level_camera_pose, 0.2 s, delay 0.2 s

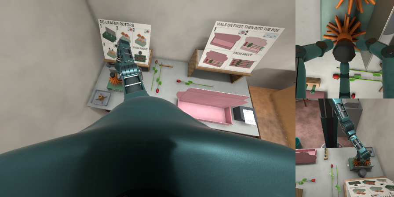R -188 679 475, 0 100 1, 51 0 86, 46, tips 0 -31 152, 27 16 152, -27 16 153. Base. Camera 863, 0 93 38, 100 0 0
R453670369500600501551500586046t500500500i500500500m500500500 B500500500

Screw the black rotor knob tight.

R453670368500600501550500587044t500502500i498499500m502498500
